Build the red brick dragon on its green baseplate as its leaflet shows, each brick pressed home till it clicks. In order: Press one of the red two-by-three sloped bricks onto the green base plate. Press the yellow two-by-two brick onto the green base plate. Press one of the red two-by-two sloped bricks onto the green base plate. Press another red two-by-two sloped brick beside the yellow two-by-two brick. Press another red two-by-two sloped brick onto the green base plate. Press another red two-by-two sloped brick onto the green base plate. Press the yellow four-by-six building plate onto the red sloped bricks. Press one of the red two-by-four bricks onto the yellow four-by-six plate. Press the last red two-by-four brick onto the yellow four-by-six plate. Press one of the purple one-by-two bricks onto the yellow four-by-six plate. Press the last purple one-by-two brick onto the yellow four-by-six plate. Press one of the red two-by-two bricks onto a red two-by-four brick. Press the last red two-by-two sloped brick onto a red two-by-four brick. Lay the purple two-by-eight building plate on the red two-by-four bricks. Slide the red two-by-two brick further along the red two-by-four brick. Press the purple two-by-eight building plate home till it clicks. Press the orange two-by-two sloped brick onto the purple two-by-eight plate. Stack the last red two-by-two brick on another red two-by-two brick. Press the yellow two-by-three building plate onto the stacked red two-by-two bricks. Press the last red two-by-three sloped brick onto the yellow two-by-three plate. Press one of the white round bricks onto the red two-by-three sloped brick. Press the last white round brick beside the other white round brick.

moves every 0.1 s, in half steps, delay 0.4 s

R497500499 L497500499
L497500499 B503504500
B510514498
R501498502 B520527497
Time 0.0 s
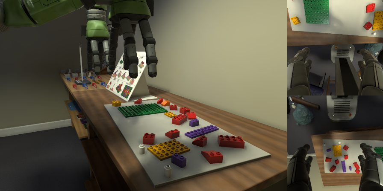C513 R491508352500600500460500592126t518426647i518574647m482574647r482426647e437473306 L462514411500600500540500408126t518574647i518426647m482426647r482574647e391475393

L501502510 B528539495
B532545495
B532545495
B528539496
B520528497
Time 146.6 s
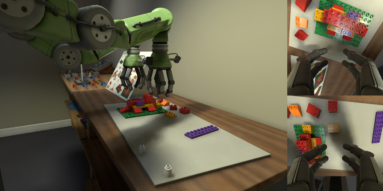C513 R516538426500600501546501411040t518472646i518528647m482527646r482473646e466487369 L489540471499600500419500441039t518527647i518472647m482473646r482527647e424505438

R552528408499494498500 L542498487500582500500
R544532419497494499500 L539500497500582500500
R531534443 L535500509499582498500
R520534466 L532502519499580498500
R507520485500500500500 L528504532500580500500
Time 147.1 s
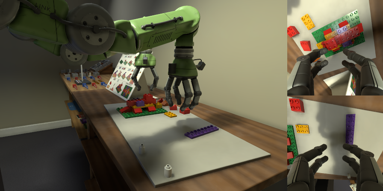C513 R530542402500600501551501414040t518472646i518528647m482528646r482472646e468489356 L501539462500600500400500504039t518527647i518472647m482473646r482527647e432501437

R501506496 L525508542500582500500
L520512552499582498500
L519514559501582497500
L514520569501578497500
L511526573502572499500
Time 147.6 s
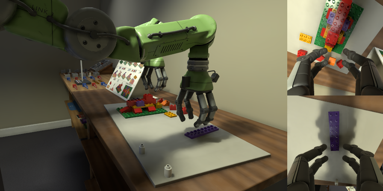C513 R538550389499600500554501416040t518472646i518528647m482528646r482472646e470492351 L511540467499600499434500575039t518527647i518472647m482473646r482527647e441496440

L507532557502554499500
L504532537501534497500
L499524515501516497500
L497510503
L497502499
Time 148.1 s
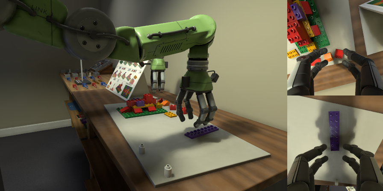C513 R537550389500600500554500416040t518472646i518528647m482528646r482472646e470492351 L516546483499600499497500600039t518527647i518472647m482473646r482527647e447492448

L497500499
Le504456501
Le504456501
hold
hold
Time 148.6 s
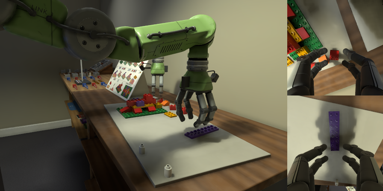C513 R537550389500600500554500416040t518472646i518528647m482528646r482472646e470492351 L516550487500600500508500600039t518527647i518472647m482473646r482527647e448492450

hold
Rt500494502i500507502m500507502r500493502
Rt500483504i500522504m500522504r500478504
Rt500464502i500535502m500534502r500466502
Rt500463499i500535499m500535499r500465499
Rt500472496i500527496m500527496r500473496
Rt500487497
Rt500495498
hold
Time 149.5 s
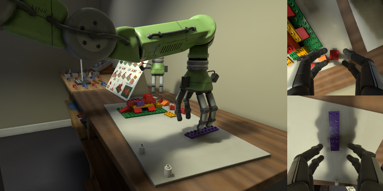C513 R537550389500600500554500416077t518454650i518547651m482547650r482453650e470492351 L516550487500600500508500600039t518527647i518472647m482473646r482527647e448492450

hold
Rr500499500
Rt500510500i500495500m500494500r500506500 L497506497500502500500t500502500i500499500m500498500r500502500
Rt500514500i500489500m500488500r500512500 L496520495500504500500
Rt500512500i500489500m500488500r500512500 L495530493500504500500t500501500
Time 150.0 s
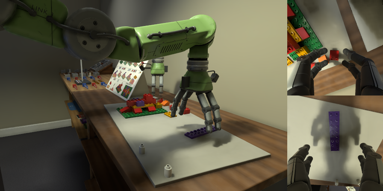C513 R537550389500600500554500416126t518426646i518574647m482573647r482427646e470492351 L516550487500600500508500600039t518527647i518472647m482473646r482527647e448492450

Rt500508500i500489500m500489500r500511500 L497532497500504500500
Rt500506500i500489499m500488500r500512500 L497528499t500494500i500506500m500504500r500495500
Rt500505500i500489500m500488500r500512500 L499520498500500500500
Rt500505500i500489500m500488500r500512500 L499512498t500494500m500504500r500495500
Rt500506500i500488498m500488496r500512496 Lt500496500i500504500m500504500r500495500
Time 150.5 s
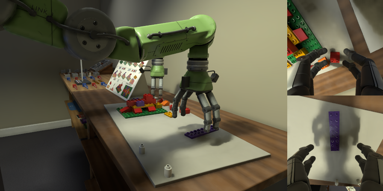C513 R537550389500600500554500416109t518438646i518564647m482563647r482437647e470492351 L516554486500600500510500600042t518529647i518471647m482471646r482529647e448494450

Rt500507500i500488494m500488491r500512491 Lm500504500r500496500
Rt500508500i500488489m500487486r500513486 Li500502499m500501500r500498499
Rt500509497i500488486m500489488r500511488 Lt500495499i500507498m500506499r500494498
Rt500509493i500489489m500490492r500510492 Lt500499500i500501500m500504500r500498500
Rt500509490i500491494m500497497r500503497 L497486499t500501500
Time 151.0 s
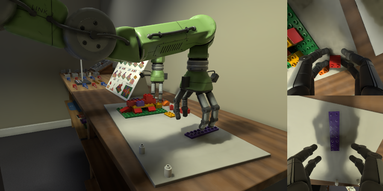C513 R537550389500600500554500416087t518446647i518550647m482548647r482452647e470492351 L516559486500600500510500599030t518523647i518477647m482475646r482524647e448495450

Rt500511487i500497498m500498499r500503499 L497470499t500502500m500504500r500498500
Rt500511491i500497500m500498500r500503500 L489448487500496500500m500504500r500497500
Rt500509495 L474432469500490500500r500496499
Rt500500504i500493498m500493498r500507498 L456428446500482500500t500495500i500505500m500502499r500498499
Rt500494503i500499500m500499500r500501500 L439438428500474500500m500501499r500499499
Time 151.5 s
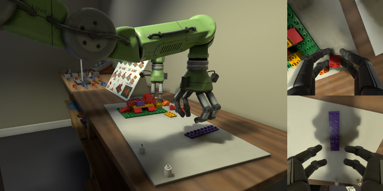C513 R537550389500600500554500416051t518461640i518529631m482528631r482471631e470492351 L516558486500600500510500599022t518519647i518481646m482477647r482523647e448495450

Rt500499498i500501500r500499500 L428454415499468503500t500495500i500505500
Rt500503496 L423466408499466503500t500495500i500505500
Rm500501500 L425478407499468503500t500495500i500505500r500499500
L423488406499468503500t500495500i500505500
Rt500503500 L427500413499468503500t500495500i500505500
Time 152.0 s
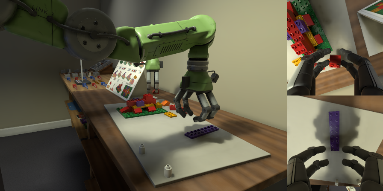C513 R537550389500600500554500416038t518469635i518523630m482524630r482477630e470492351 L508543476501600500498500600018t518517647i518483647m482478647r482523647e439495443

Rt500502500 L435510423498472501500t500495500i500505500r500499500
L452522441496478501500t500495500i500506500
L470530464499486503500t500498499i500504498m500505499r500495499
L486530484499494503500t500492496i500514493m500516495r500484495
L496520495t500490494i500516491m500519493r500481493
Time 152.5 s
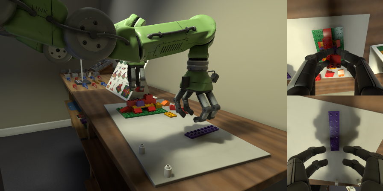C513 R537550389500600500554500416037t518472631i518526630m482526631r482474631e470492351 L489538453501600501470499595004t518509647i518490647m482478647r482524647e418499431

L497508499t500497498i500505497m500508497r500492497
Lt500500499i500502499m500505499r500495499
L497500499
Li500502499
hold
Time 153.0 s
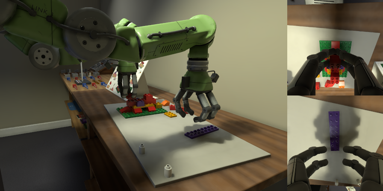C513 R537550389500600500554500416036t518474631i518526630m482526631r482474631e470492351 L482544445500600500459500591000t518506646i518494646m482479647r482522647e410504428

hold
Li500503499m500505498
Le493484498
L497498499
hold
hold
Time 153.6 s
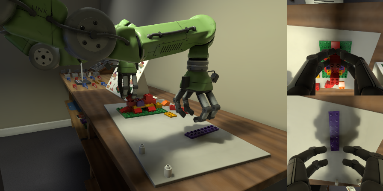C513 R537550389500600500554500416036t518474631i518526630m482526631r482474631e470492351 L482545445500600500459500591000t518507646i518494646m482479647r482523647e410505428

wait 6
L499502498
hold
L500502500
L501502502
L501504502
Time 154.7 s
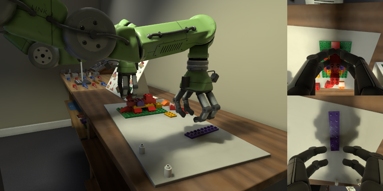C513 R537550389500600500554500416036t518474631i518526630m482526631r482474631e470492351 L482544445500600500459500591000t518507646i518494646m482479646r482523647e410503428

L502504499
L499506498
L497510499
L496516499
L493520498
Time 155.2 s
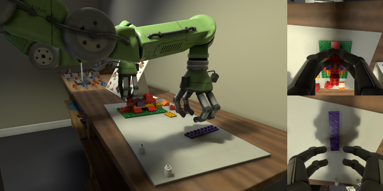C513 R537550389500600500554500416036t518474631i518526630m482526631r482474631e470492351 L482546445500600500459500591000t518507646i518494646m482479646r482523647e410504428

L491520499
L493518498
L493514498
L497504499
L500492500
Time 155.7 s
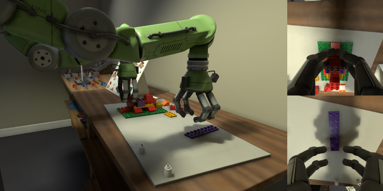C513 R537550389500600500554500416036t518474631i518526630m482526631r482474631e470492351 L482549445500600500459500591000t518507646i518494646m482479646r482523647e410506428

L503484501
L503480501
L502480499
hold
hold
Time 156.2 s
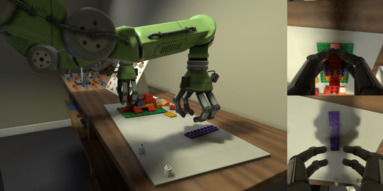C513 R537550389500600500554500416036t518474631i518526630m482526631r482474631e470492351 L481550445500600500459500591000t518507646i518494646m482478646r482522647e409507427

hold
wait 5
L500494500
L500490500i500502499
L498490501t500503501i500497500m500503500r500497499
L497494499t500512501i500487501m500499500r500501499
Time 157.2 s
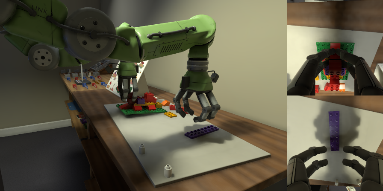C513 R537550389500600500554500416036t518474631i518526630m482526631r482474631e470492351 L482547445500600500459500591000t518507646i518494646m482478646r482522647e410505428

L497496499t500517501i500481501m500496500r500503500
Lt500515501i500483501m500496500r500503500
Lt500508500
L499498498t500503500
hold
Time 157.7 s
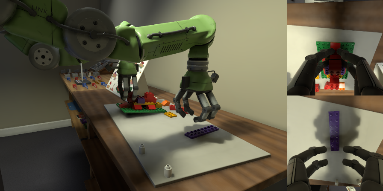C513 R537550389500600500554500416036t518474631i518526630m482526631r482474631e470492351 L482546445500600500459500591011t518514646i518488646m482477647r482523647e410504428

L500496500
L504492501
L510490503t500497500i500504500m500503500r500497500
Lt500495500i500506500m500505500r500495500
L503498501t500497499i500504499m500504499r500496499
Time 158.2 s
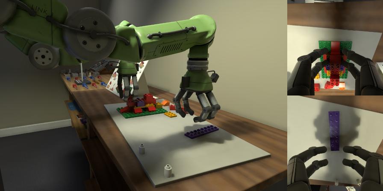C513 R537550389500600500554500416036t518474631i518526630m482526631r482474631e470492351 L482546445500600500459500591036t518526647i518474647m482474647r482526647e410504428

Lt500491496i500514495m500514495r500485495
L497500499t500484493i500523490m500523490r500476490
Lt500485494i500522491m500525490r500475490
Lt500492497i500512495m500522491r500477491
Lt500512505i500484507m500501501r500500501
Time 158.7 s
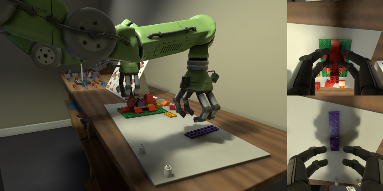C513 R537550389500600500554500416036t518474631i518526630m482526631r482474631e470492351 L484544445500600500459500591027t518522646i518479646m482477646r482523647e412503428

Lt500508505i500490507m500498501r500502501
Lt500504505i500494506m500498501
L500502500t500499502i500501502
Lt500496501i500504501
Lt500494500i500505500
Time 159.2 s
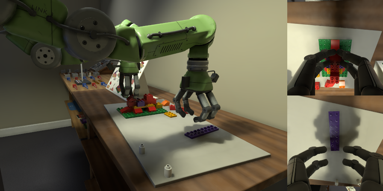C513 R537550389500600500554500416036t518474631i518526630m482526631r482474631e470492351 L484544445500600500459500591007t518514644i518491643m482478646r482522646e412504428

Li500505500
Lt500494500i500506500
L497496499t500494500
L497494499t500494500
L497494499t500495497i500509495m500509497r500490497
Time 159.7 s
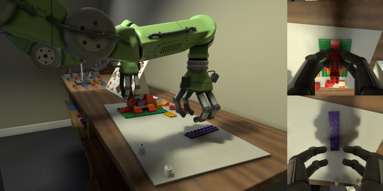C513 R537550389500600500554500416036t518474631i518526630m482526631r482474631e470492351 L484545446500600500459500591005t518512647i518491647m482477647r482523647e412504428

L499494498t500494495i500512493m500512496r500487496
Lt500499498i500505497m500505499r500495499
hold
hold
hold
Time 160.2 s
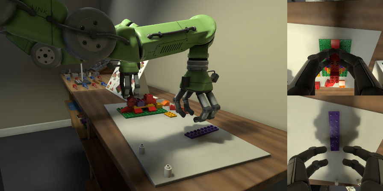C513 R537550389500600500554500416036t518474631i518526630m482526631r482474631e470492351 L484544445500600500459500591000t518507647i518494647m482478646r482522646e412503428

hold
hold
hold
hold
Lt500498499
hold
hold
hold
hold
hold
hold
hold
hold
hold
hold
hold
hold
hold
hold
hold
hold
hold
hold
hold
hold
hold
hold
hold
hold
hold
hold
hold
Li500503499
hold
hold
Li500503498
hold
hold
hold
hold
hold
hold
hold
Li500504499
Lt500497499
hold
hold
hold
hold
hold
Lt500498499
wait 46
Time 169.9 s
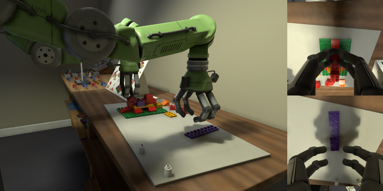C513 R537550389500600500554500416036t518474631i518526630m482526631r482474631e470492351 L484543445500600500459500591000t518508646i518495646m482481645r482520646e412503428

Li500503498
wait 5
L497506499
L495518498
L492528496
L488534496
L488540496r500497500
L490538497i500504499
L498510501
L500490500
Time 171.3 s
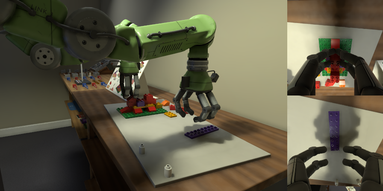C513 R537550389500600500554500416036t518474631i518526630m482526631r482474631e470492351 L484545445501600500459500591000t518508646i518494646m482482645r482520645e412504428

L502478499
L504470501
L503472501
L503482501
hold
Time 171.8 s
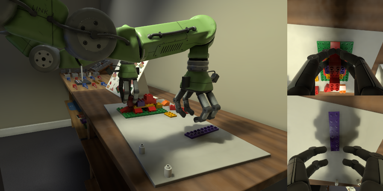C513 R538550389500600500554500416036t518474631i518526630m482526631r482474631e470492351 L483549445500600500459500591000t518508646i518495646m482478646r482522647e410506428

hold
hold
hold
hold
hold
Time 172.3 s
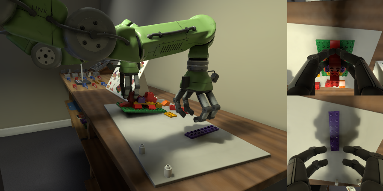C513 R537550389500600500554500416036t518474631i518526630m482526631r482474631e470492351 L484544445500600500459500591000t518508646i518495646m482478646r482522647e412504428

hold
hold
hold
hold
hold
hold
hold
hold
hold
hold
hold
hold
hold
hold
hold
hold
hold
hold
hold
hold
Lt500498499
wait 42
L495504498
L492512496
L492514494
L492512496
L492512496
L493510498
L495508498
L495506498
hold
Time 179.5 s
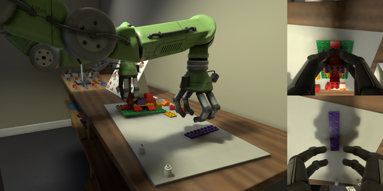C513 R537550389500600500554500416036t518474631i518526630m482526631r482474631e470492351 L483547444500600500460500591000t518508646i518495646m482478647r482522647e410505428

L497500499i500503498
Lt500504500i500497500m500502499r500498499
Lt500514501i500485501m500497500r500503500
Lt500517501i500478501m500494500r500507500
Lt500517500i500480500m500493500r500507500
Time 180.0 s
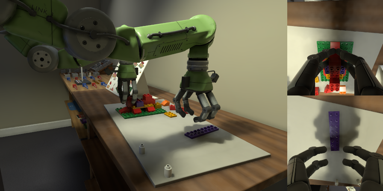C513 R537550389500600500554500416036t518474631i518526630m482526631r482474631e470492351 L482550444500600500459500591000t518508646i518495646m482478646r482522647e409507427

Li500487500m500495500r500505500
Lm500498500r500502500
Lt500501500
hold
hold
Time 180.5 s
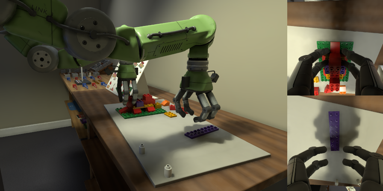C513 R537550389500600500554500416036t518474631i518526630m482526631r482474631e470492351 L482550444500600500459500591036t518526647i518475647m482472647r482528647e409507427

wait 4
L499496498
L499492498
L498486501
L498480501
L497476499
L497484499
hold
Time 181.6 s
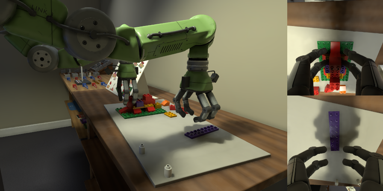C513 R537550389500600500554500416036t518474631i518526630m482526631r482474631e470492351 L482549444500600500459500591042t518529646i518471647m482471647r482529647e409506427

hold
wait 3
L498500501
hold
hold
hold
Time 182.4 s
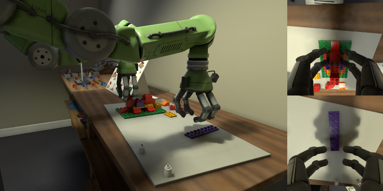C513 R537550389500600500554500416036t518474631i518526630m482526631r482474631e470492351 L481545444500600500459500591042t518529646i518471647m482471647r482529647e410504428

R499516498 L502474516
R498534501 L502454537500498500500
R498544501 L502450571500496500500
R498544501499500498500 L496464603500494500500
R497540499 L481480621500492500500
R498534501t500503500i500497500m500497500r500503500 L463494623500492500500
R498524501t500505500i500495500m500495500r500505500 L440508614502490499500
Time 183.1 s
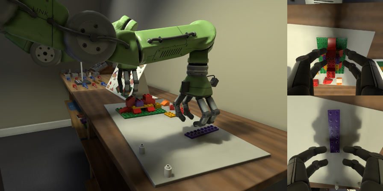C513 R537555389499600500554500416036t518474631i518526630m482526631r482474631e470493351 L482539450500600500459500591042t518529646i518471647m482471647r482529647e411502428

R497514499 L425520600502490499500
R497506497t500503500i500495500m500495500r500505500 L418532580503492501500
R499502498t500502500m500497500 L419540560503494501500
Rt500501498i500495498m500495498r500505498 L437544537503496501500
L460542518
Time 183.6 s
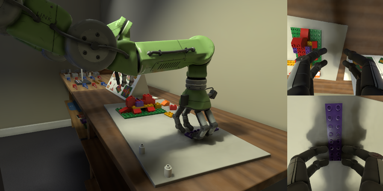C513 R537564389500600500553500416030t518477631i518523630m482523631r482477631e470497352 L474537480500600499452501588042t518529646i518471647m482471647r482529647e415497435

L483526506
R497500499 L494510500
R497498499i500497499
R497490499t500501500
R496472501500502500500r500505498 L499498498
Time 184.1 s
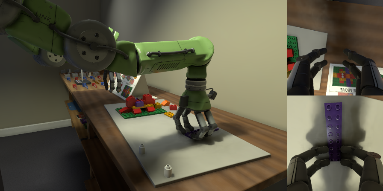C513 R538564389500600500553500415026t518478630i518520630m482520630r482479630e470497352 L458547492500600499449501586042t518529646i518471647m482471647r482529647e410502435

R492454507500506500500i500496498m500495498r500506497
R477440531500522500500t500502499i500495498m500494498r500507497
R458432557500540500500t500503499r500508497
R443440579500556500500i500494497m500493496r500509496
R435450593500564500500t500504498i500493497m500492496
